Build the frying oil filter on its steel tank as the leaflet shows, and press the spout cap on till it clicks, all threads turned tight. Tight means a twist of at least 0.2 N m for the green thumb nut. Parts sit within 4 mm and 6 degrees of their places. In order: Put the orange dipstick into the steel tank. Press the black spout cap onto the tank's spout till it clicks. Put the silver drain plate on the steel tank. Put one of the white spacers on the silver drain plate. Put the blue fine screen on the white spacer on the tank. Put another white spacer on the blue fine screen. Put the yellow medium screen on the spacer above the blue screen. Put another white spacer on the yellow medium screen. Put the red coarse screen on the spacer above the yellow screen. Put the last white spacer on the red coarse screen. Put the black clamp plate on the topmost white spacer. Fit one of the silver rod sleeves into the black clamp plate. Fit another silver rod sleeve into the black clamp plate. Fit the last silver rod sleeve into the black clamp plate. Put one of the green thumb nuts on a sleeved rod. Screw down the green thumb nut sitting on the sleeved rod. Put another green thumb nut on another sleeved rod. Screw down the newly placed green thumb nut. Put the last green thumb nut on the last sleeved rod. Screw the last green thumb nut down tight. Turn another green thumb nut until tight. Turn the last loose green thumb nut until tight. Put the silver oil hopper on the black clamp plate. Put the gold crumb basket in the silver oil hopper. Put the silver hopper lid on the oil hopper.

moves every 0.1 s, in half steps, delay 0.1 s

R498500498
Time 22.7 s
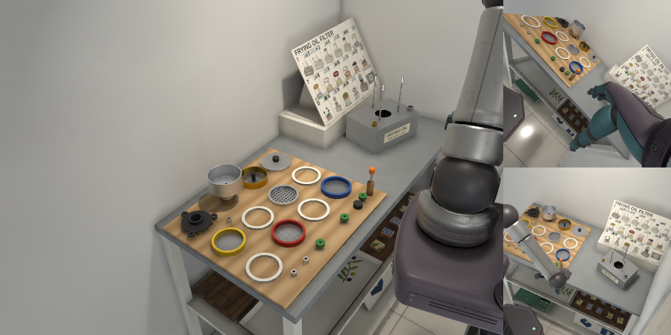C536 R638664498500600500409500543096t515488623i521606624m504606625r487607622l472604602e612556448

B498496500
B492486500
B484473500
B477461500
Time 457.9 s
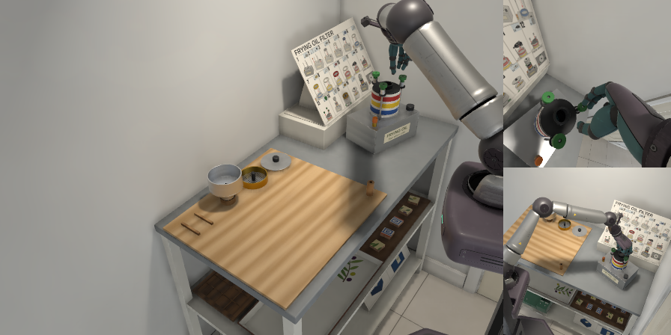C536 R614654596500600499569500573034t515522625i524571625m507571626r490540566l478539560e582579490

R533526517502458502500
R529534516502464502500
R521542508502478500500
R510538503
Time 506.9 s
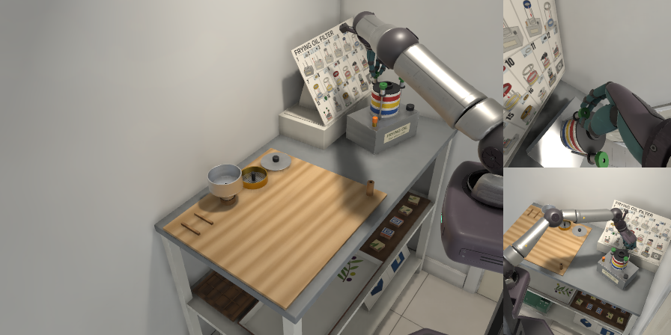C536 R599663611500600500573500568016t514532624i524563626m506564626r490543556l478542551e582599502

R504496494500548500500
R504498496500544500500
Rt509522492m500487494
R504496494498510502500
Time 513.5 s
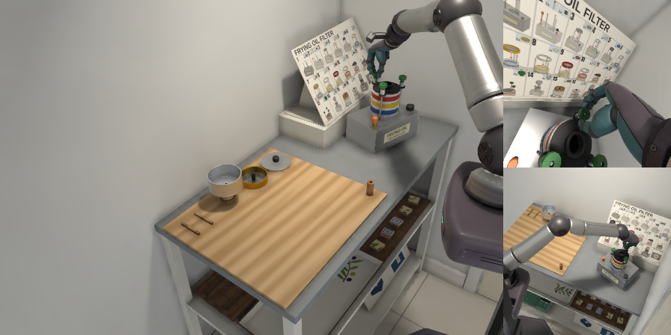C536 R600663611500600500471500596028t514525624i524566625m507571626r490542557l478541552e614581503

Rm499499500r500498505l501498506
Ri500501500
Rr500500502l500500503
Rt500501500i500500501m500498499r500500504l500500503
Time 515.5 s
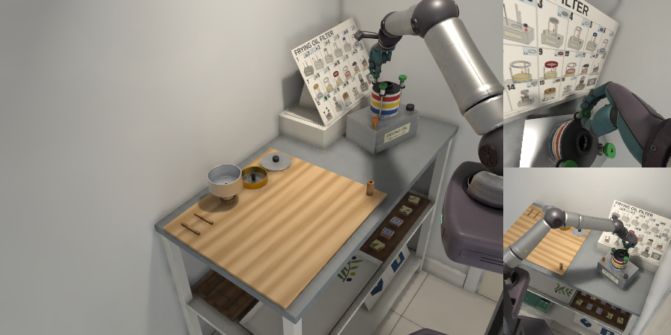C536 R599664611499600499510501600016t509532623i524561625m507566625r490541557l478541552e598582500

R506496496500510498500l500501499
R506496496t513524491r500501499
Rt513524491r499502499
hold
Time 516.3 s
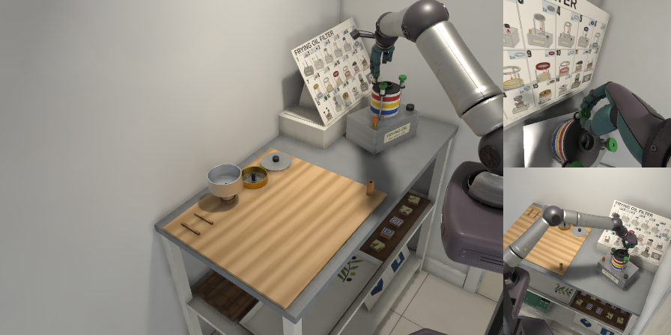C536 R599663611499600500525501597017t512532624i525562625m507566625r490543556l478542551e592585499

hold
Rt514524490m498484493
hold
Rt516523491m498485493
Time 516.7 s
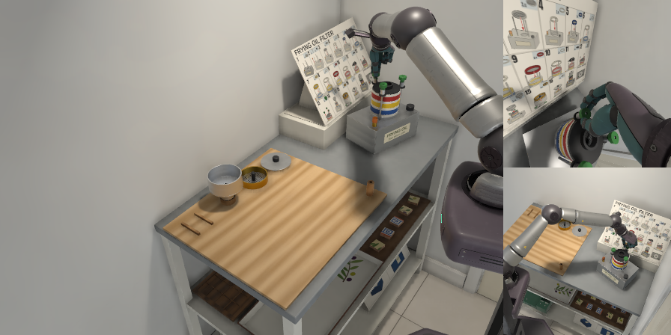C536 R599663611499600500535500594016t511532624i525561625m506566625r490543556l478542551e588587499

Rt516525490m499484493
R506496496500518500500t516526489i496488495
R506496496500544500500
R506496496500548498500
R506496496500536498500t517528488i496485495
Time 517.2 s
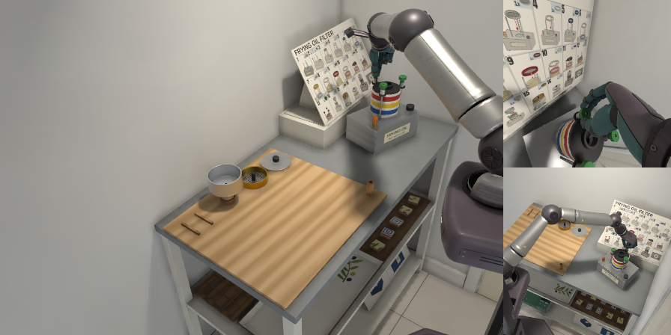C536 R599663611499600500542500591017t511532624i525562625m506566625r490543556l478542551e586589499

Rt517529487i497484494
hold
Rt518529487
hold
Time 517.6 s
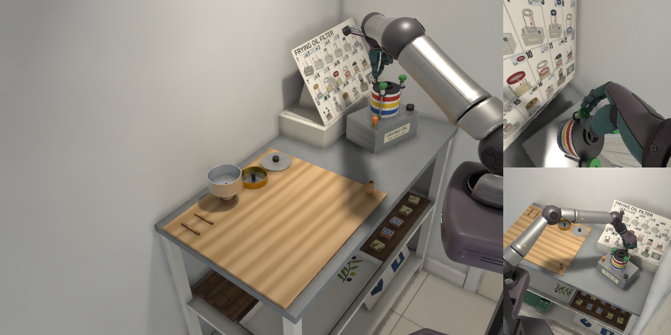C536 R599663611500600500555500583017t512531624i524563625m506564624r490543556l478542551e583593499

hold
hold
R502496496t517528488m499486494
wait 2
R502496496t513520493i497489496m501491496
Rt504506499i499497499m501498499
Rt500499500i500501500m500502500
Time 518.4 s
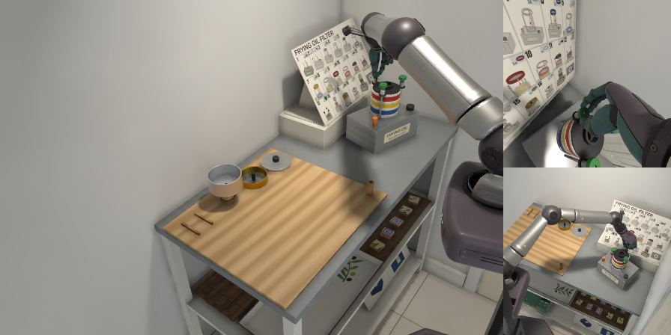C536 R600663611500600500555500583017t512531624i524564625m505563624r490543556l478542551e583593499

Rt500496500i500503500m500504500
R500498496t501494500i500505500m500506500
Rt503493500i499505500m501507501r500499502l500500503
Rt503496500i499503500m501503501r500498506l501498505
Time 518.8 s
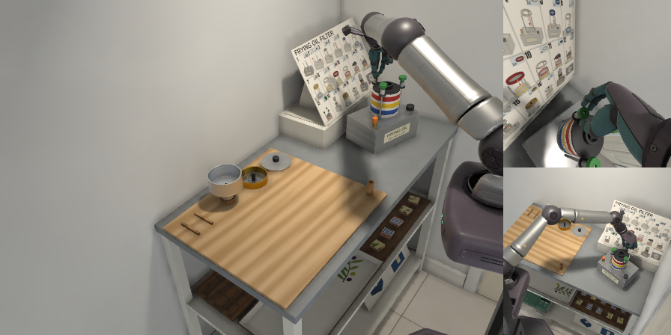C536 R600663611500600500556500583027t512526624i525568625m505569625r490543556l478542551e583593499

Rm501499500r500499504l501497506
Rm500498500r500498506l500499503
Rm500499500r500499505l500500502
R502498498500484500500r500498503l500500502
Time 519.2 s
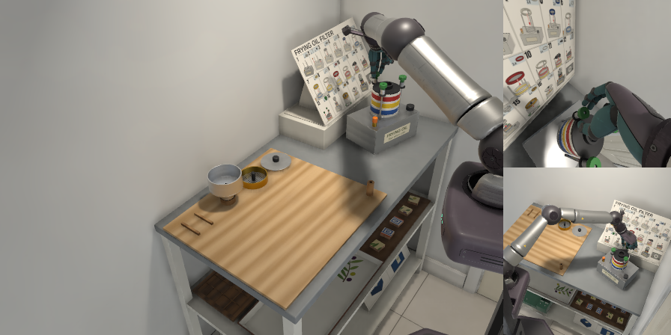C536 R600663611500600500556500583031t514523624i524570625m506570625r490540564l478540557e583593499

R502498498500458500500r500500502
R504498498500434502500
R502498496500422502500l501500501
R502496496500432502500t501510500i500495500m500495500
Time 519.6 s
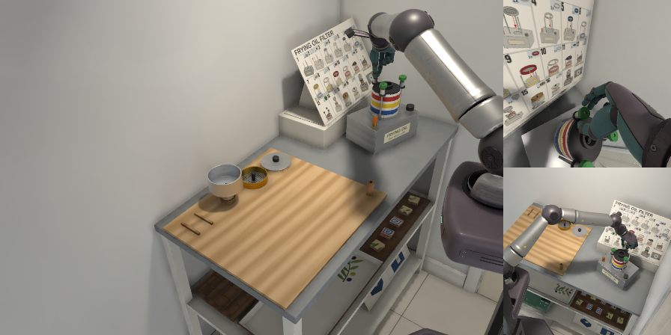C536 R600664611500600499533501594031t514523624i524570625m506570625r490540566l478540559e587588499

R500492498502458500500
Rt500504500i500494500m500495500
Rt500498500i500499500m500495500
Rt500501500i500498500m500499500
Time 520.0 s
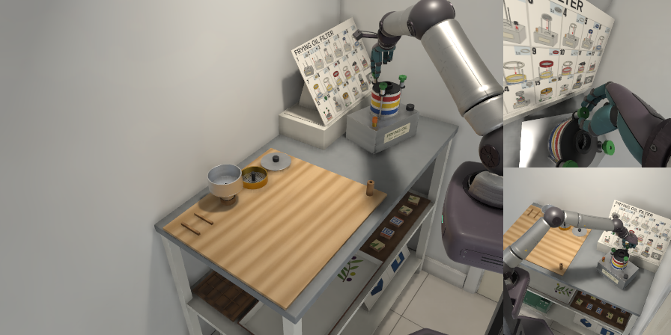C536 R600663611500600499510501600021t515529624i524566626m506565626r490540566l479540559e597582500

R500496496500502502500t502518495i499490497m500493497r500500499l500500499
Rt504533486i497482493m499485492r500500497l500500497
Rt504533485i497481493m499484492
R500496496500510500500t504528489i498484495m500486494r500500497l501501498
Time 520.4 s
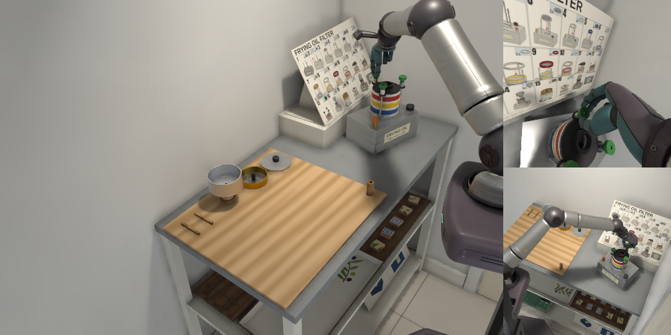C536 R600663611500600499510501599017t514532624i524565625m505563625r490540563l478540557e598582500

R502496496500524500500t504528488i498484494r500500497l501501498
R502496498500538500500t504527488l501501498
R500496498500544500500t505529487m499485493r500500497l500500498
R502496496500546498500
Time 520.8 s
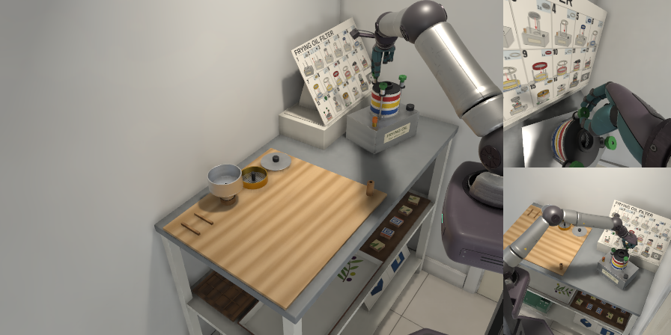C536 R600663611499600499528501596016t512532623i524564625m506564625r490540560l479541554e591585499

R502496496500546498500t508531486i497484494m499484492r500501497l500500498
R502496496502538498500t510530487l500501498
R504496496502524500500i497485495r500501498l500501498
R504494496500512500500t513529487r500501498
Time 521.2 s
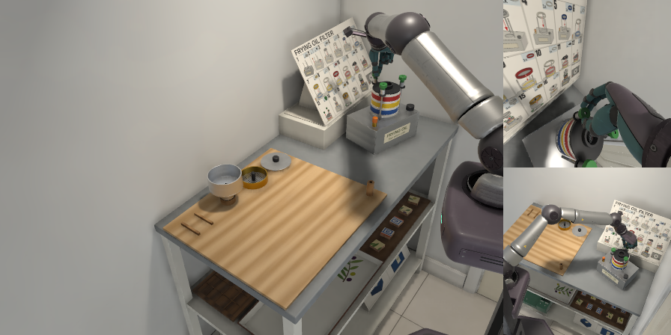C536 R599663611500600500547500588015t509533623i525563625m507565625r490541558l478541552e585590499

Rt514528488i497487495
Rt514527489m499484493r500501499
Rt515527489i497487496r500502499
R504496496500506500500t515526489i497488496
R504496496500526500500t516526490
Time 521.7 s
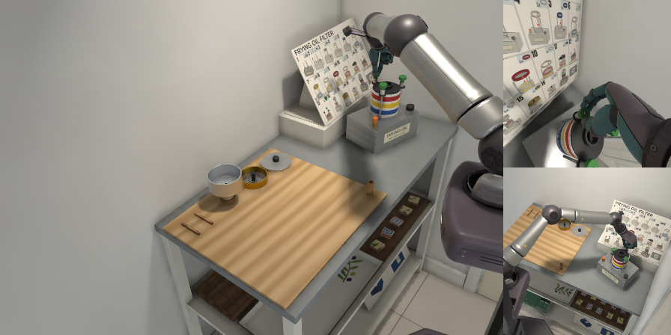C536 R599663611500600500550501587016t509533623i525563625m507565625r490542556l478542551e584591499

R504496496500546500500t516525490m498485493
R504496496500542500500
R502496496500526498500t517524490i497489496
Rt518524490i496488496m499488495
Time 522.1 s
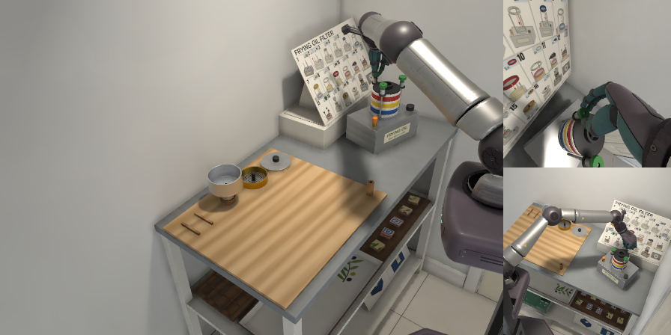C536 R600663611500600500565501576015t509533623i525563625m507564625r490543555l478542551e582596500

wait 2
Rt514519494i497490497m499491497
R500498498t505506499i499496499m500497499
Rt500499500i500501500m500501500
Rt501497500i500503500m501504500
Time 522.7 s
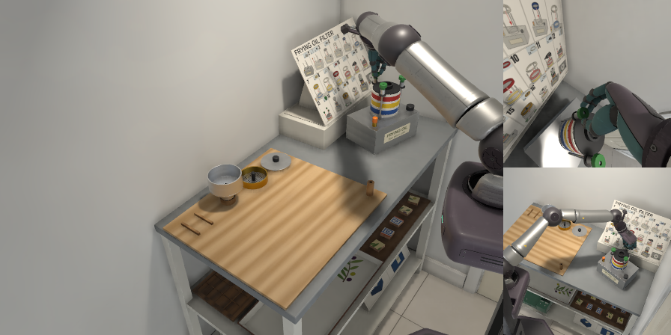C536 R600663611500600500568500574016t508532623i525564625m506563625r490543555l478542551e582597501

Rt501495500i500505500m500505500
Rt505492501i499506500m500507500r500498504l501498502
Rt506493501i499504500m500506501l501497503
Rt505497501i499501500m500501501r500498507l500498505
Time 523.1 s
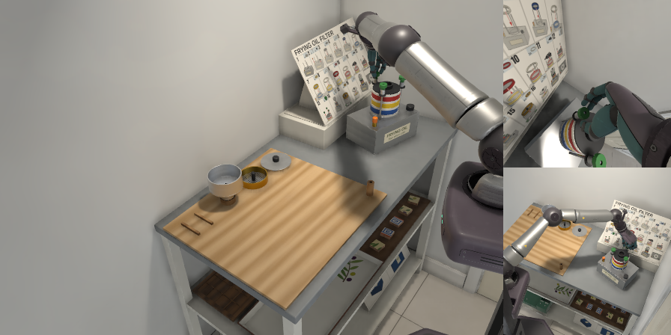C536 R599663611500600500568500573029t511525624i525570625m506570625r490542558l479540552e582598501

R504498496r500500504
Rr500500502l500500503
R502486496r500500502
R502468496l501500502
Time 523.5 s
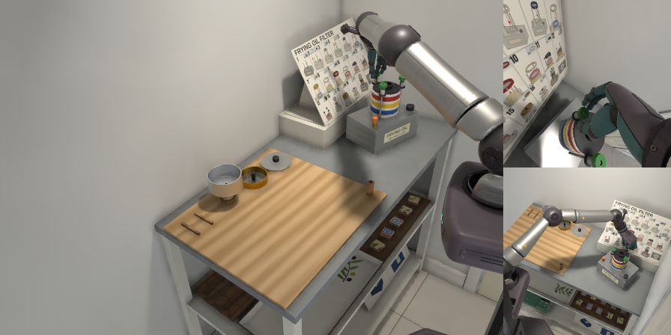C536 R600663611500600499568500573031t514523625i524570625m506570626r490541562l478539557e582598501

R502460498r500500502
R502470498r500500502l500500502
Rl500500501
Rr500499501
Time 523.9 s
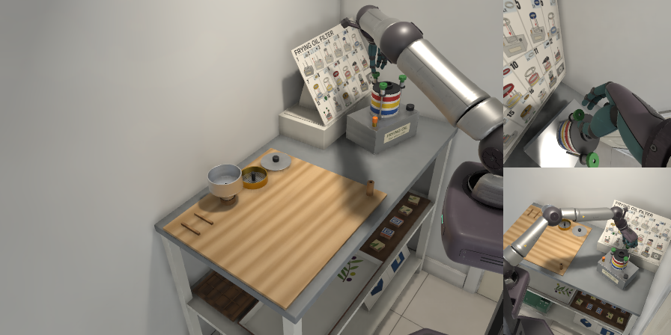C536 R600658611500600500568500573031t514524625i524570625m506570626r490541565l479539559e583596501

hold
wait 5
Rt501498500i500503500m500501500
Rt500485501i500519499m500511500r499500506l500500501
Rt498465498i499539494m500528498r498508527l501500515
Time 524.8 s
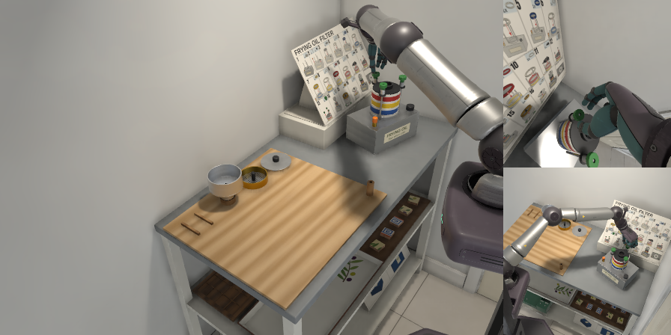C536 R600658611500600499568500573034t515522625i524572625m506571626r490540566l479539559e583596501

Rt498452488i497546487m499545491r495544547l497521541
Rt499460484i497536485m498546484r496578534l492563538
Rt500475485i498522487m498530486r498572511l489583506
Rt502489491m499515491r502547491l491561483
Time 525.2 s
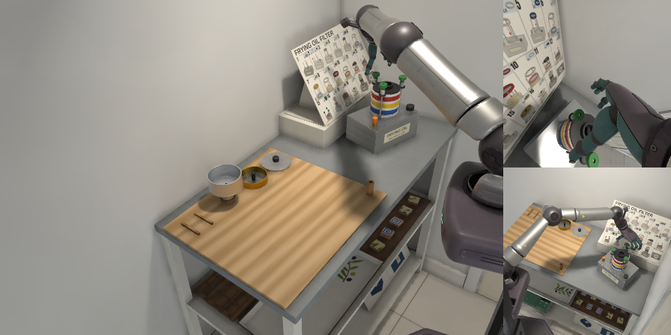C536 R600658611500600499568500573096t513468611i521626610m504625612r485610614l471599603e583596501

Rt502495495r502520491l499526481
Rm500502498l501507492
R489494489t500504503i500495504m500495504r501497503l503498502
R468484472500498502500
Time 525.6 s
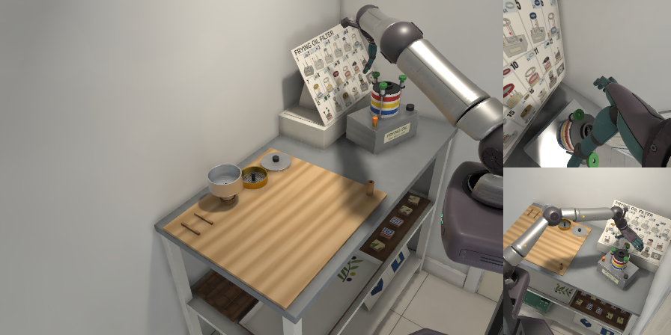C536 R599658611500600499568500573096t515465607i521629608m504629609r488629606l469623585e583595500

R438484453500494502500t500504504i500495504
R415492434500486500500t500501500i500499500m500499500r500499501e439462437
R400508424500476500500t500506504i500497502m500498501e434460425
R395518420500466500500t500501501i500501500m500499500
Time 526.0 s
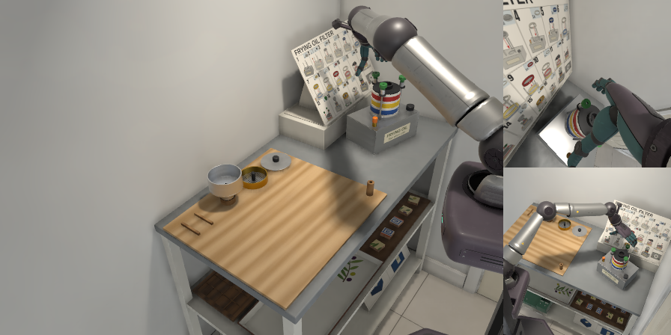C536 R586657602500600500563501578096t515469611i521624611m504625613r488625610l470621588e574589491

R397522420500460500500t500505503i500497502m500498501
R400524422500456500500t500497499i500501500m500501500
R400524422502454500500t500501501i500498501m500500501
R400526424502454500500t500507504i500495502m500498501
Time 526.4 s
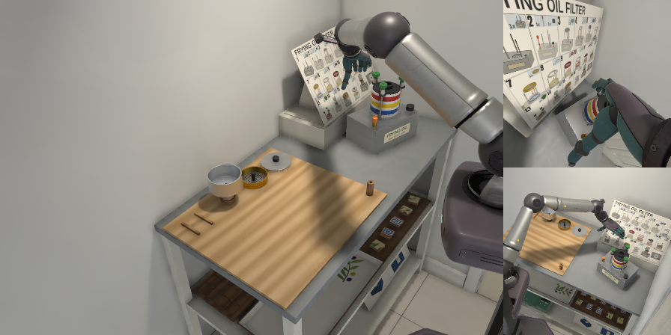C536 R568661589500600500541500591096t515471613i521623613m504624613r488625610l470621588e567581478

R400524424500454500500t500498499i500501500m499500500
R400524424500454500500i500503499m500501500
R402524423500454500500
R400526424500454500500
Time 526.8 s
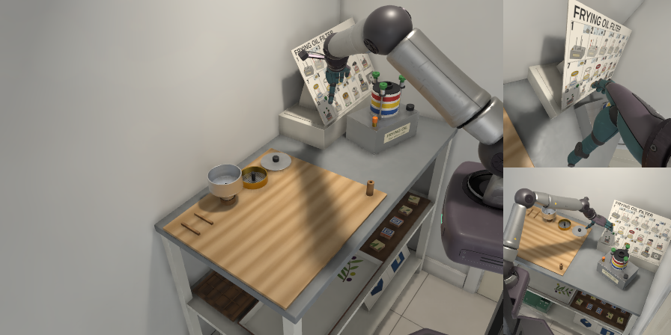C536 R551666576500600500515500599096t515470612i521624613m504624614r488625610l470621588e565576469

R402526425500454500500
R400526426500454502500
R402526425500454502500
R400524424500454502500
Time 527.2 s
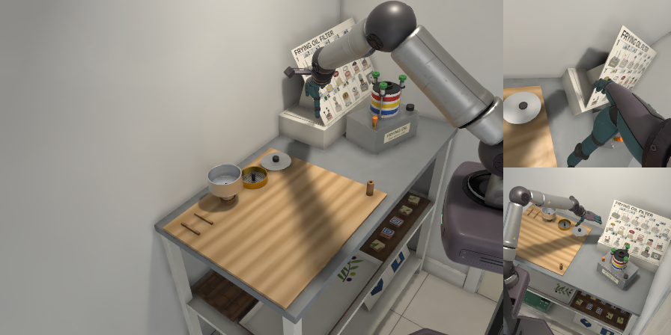C536 R535670565500600501490499600096t515469612i521624612m504624614r488625610l470621588e565573466

R402524425500454502500
R402524425500454500500
R402524425500454502500
R400524426500454502500
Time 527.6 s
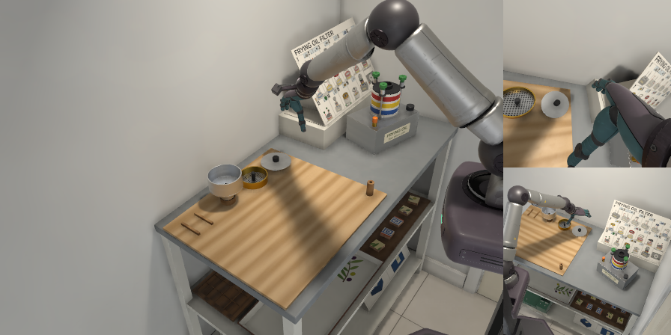C536 R518675552500600501463499593096t515469612i521624612m504624614r488625610l470621588e566571464

R400526426500454502500
R402526427500454502500
R402526425500454502500
R402524425500454502500
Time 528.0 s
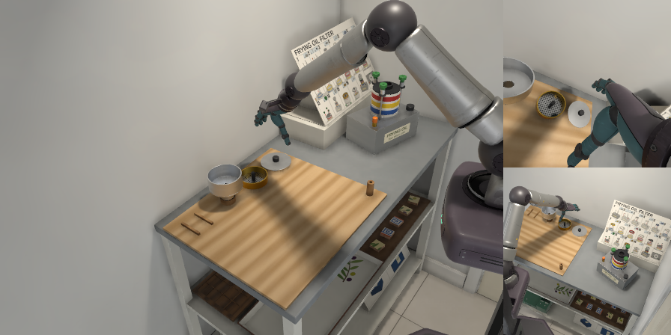C536 R498680538499600501436499577096t515469612i521624612m504624614r488625610l470621588e565574467

R400524426500454502500
R400526426500454502500
R398526424500458502500
R396526422500466502500
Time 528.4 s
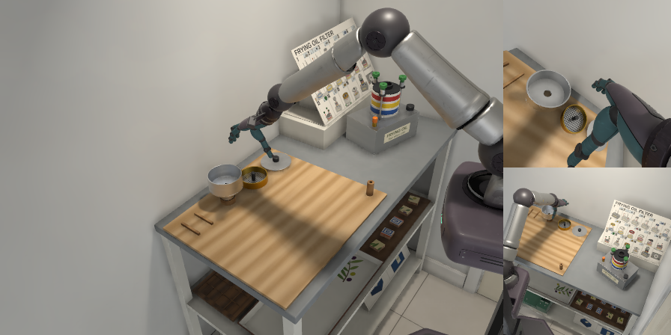C536 R480685525499600501418498557096t515469612i521624612m504624614r488625610l470621588e563579471

R402524427500476502500
R417520436500486502500
R444514454
R470506474
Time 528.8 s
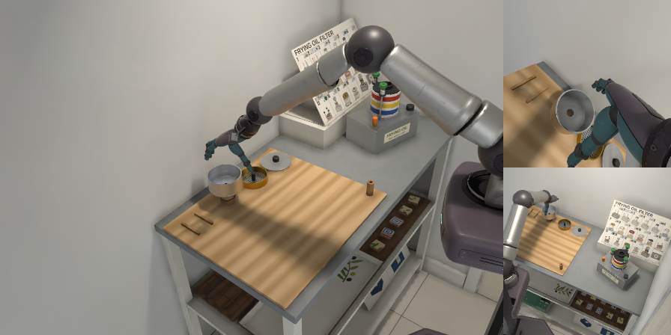C536 R466688515498600501412498548096t515469612i521624612m504624614r488625610l470621588e557586470

R489500491500498500500
hold
hold
hold
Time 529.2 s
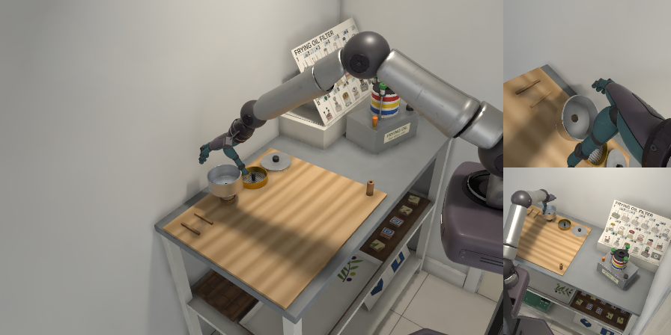C536 R463689513498600501412498547096t515469612i521624612m504624614r488625610l470621588e555588468

hold
hold
R504498502
R504500504
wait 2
R504498500
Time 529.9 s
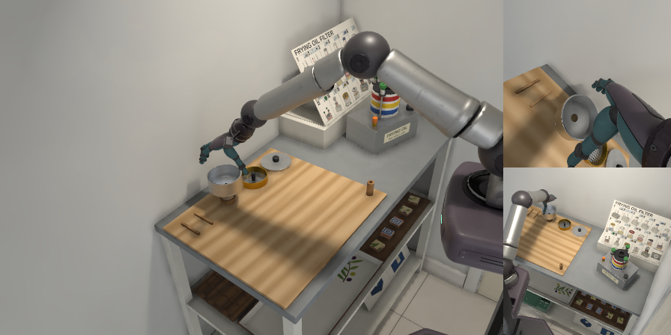C536 R463689513498600501412498547096t515469612i521624612m504624614r488625610l470621588e555588468

hold
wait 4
R502518500
R502538502
R502548502
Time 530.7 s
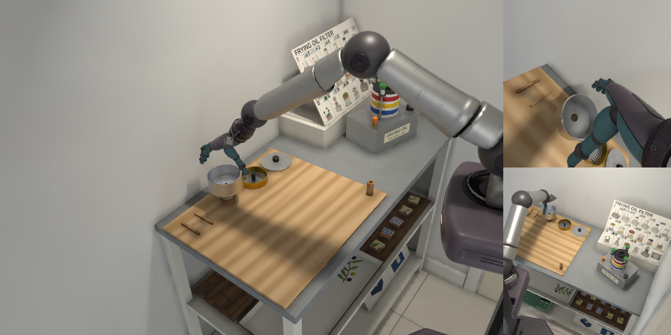C536 R463690513498600501412498547096t515469612i521624612m504624614r488625610l470621588e555588468

R502544502
R504534500
R504522500
R502512500
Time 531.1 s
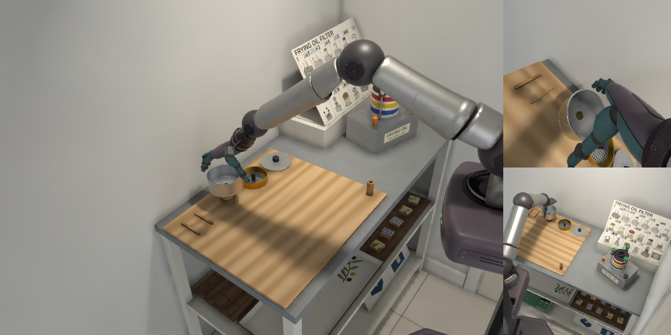C536 R463698514499600501412498547096t515469612i521624612m504624614r488625610l470621588e552594470

hold
hold
Rt500505503i500494504m500494504r500495504l501497503
hold
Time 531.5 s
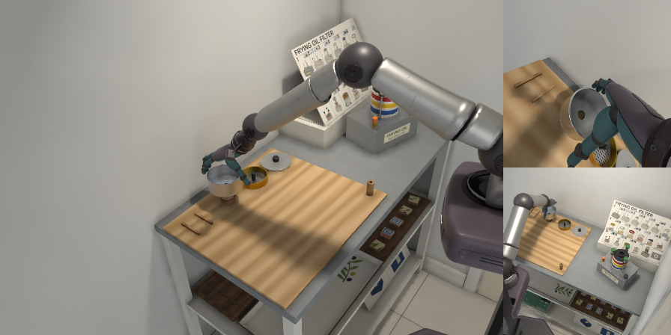C536 R463699514498600501412498547096t515469612i521624612m504624614r488625610l470621588e552594470

Ri500494504m500494504r500494504l501497503
Rt500502501i500495503m500495503r500494504l501497503
Ri500496503m500495503r500495504l501497503
Rt500502501i500496503m500495503r500495503l500496503
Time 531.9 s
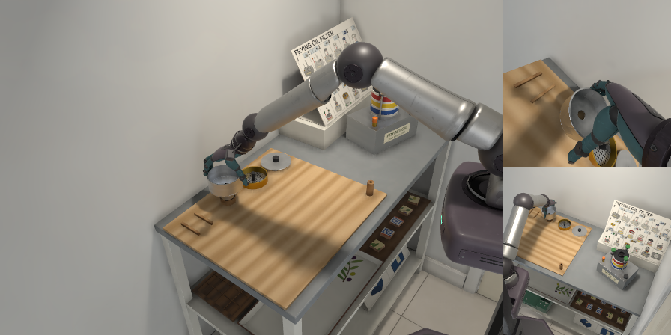C536 R463699514498600501412498547096t515475615i521616618m504616619r488617616l472616593e552594470

Rt500503502i500501499m500501500r500494503l500496504
Rt500504502m500501499r500494503l500496504
Rt500504503l500495504
Rt500504503r500501500
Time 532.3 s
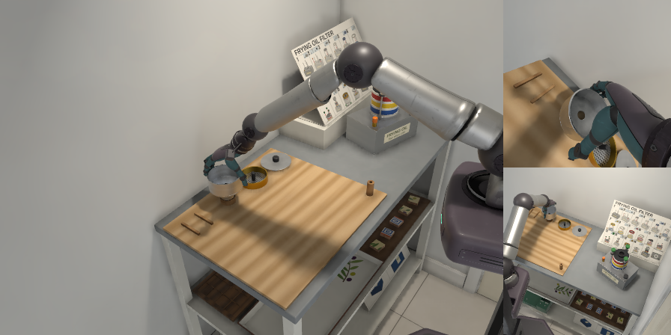C536 R463699514498600501412498547096t515478617i521616618m504616620r488612619l472612597e552594470

Rt500504502i500501499l500492505
Rt500507503
Rt500506503i500502499l500496503
Ri500502499l500495502
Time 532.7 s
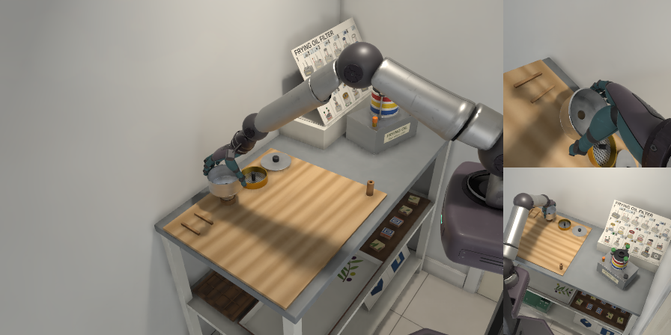C536 R463699514498600501412498547096t515483620i521617616m504616619r488613619l472601604e552594470

Rt500503501l500496502
Rt500505501l500502499
Rt500504501
Rt500501501l500498501
Rt500498500l500501500
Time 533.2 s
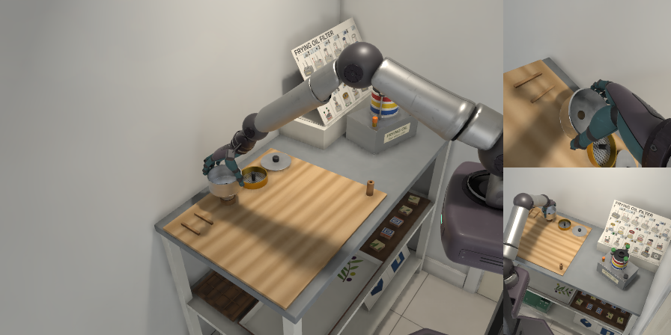C536 R463699514498600501412498547096t515491624i521619616m504616619r488613619l472601604e552594470

Rl500499500
Rt501514503i500493503m500496501l500509494
Rt501534503i500485506m500491502
Rt501531503
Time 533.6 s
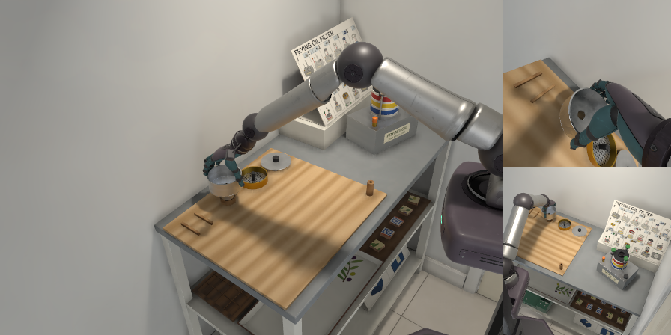C536 R463699514498600501412498547096t515493624i521615617m504615620r488613619l472603603e552594470

Rm500489502r500497501
R502498500i499488504r500495501
Rt500526501m500488502
Rt499528501i499488504
Rt499529501i499487504r501494502
Rt499530501m501488503r501493502
Rt499531501m501487503
R502496500t499533500i500486504
hold
Rt499535500i499485505m501486503r501493502
Rt499536500
Rt499538499i499484504r501492502
hold
Rt499540499i499483505m501485503
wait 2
R502496500
R502494500
R502490500
R502486500t498540498r502492503
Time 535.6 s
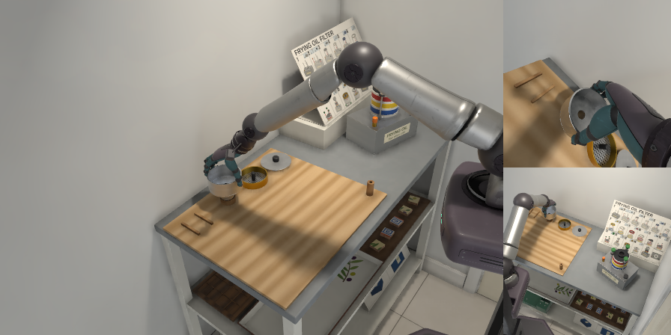C536 R463699513499600501412498547096t515497625i521614618m504615620r487611619l472608600e552594470

R502482500
R504480500
Rr502495501
R502488500
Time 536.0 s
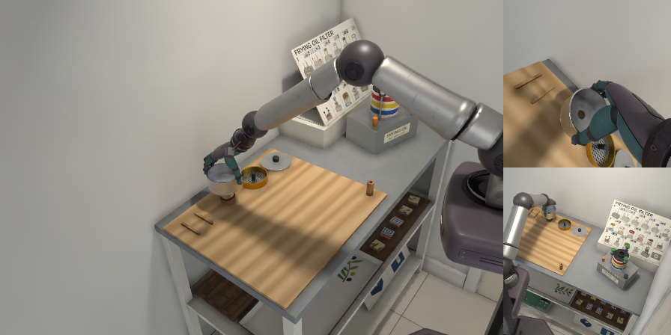C536 R463697513498600501412498547096t515497625i521614618m504615620r488612619l472608600e553592469

R502492500
Rr501490503
hold
hold
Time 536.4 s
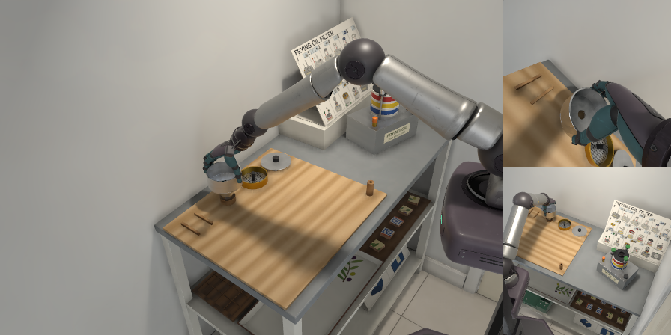C536 R463696513499600500412498547096t514497625i521614618m504615620r488612619l472608600e553592469

R504464502
R508432503
R523400514502504502500
R544390525502506500500
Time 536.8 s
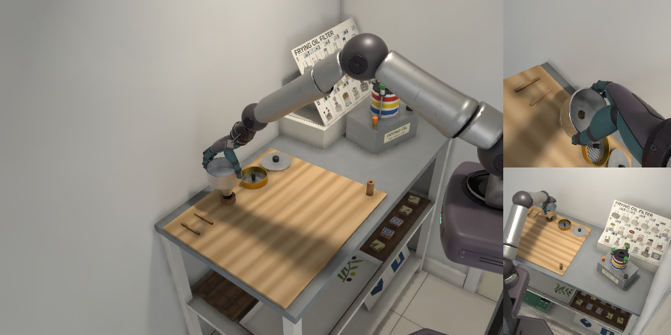C536 R464690514498600501412498547096t514497625i521614618m504615620r487612619l472608600e554589469

R569396539502510500500
R586408549500512498500
R601428558500518498500
R607440564502520498500
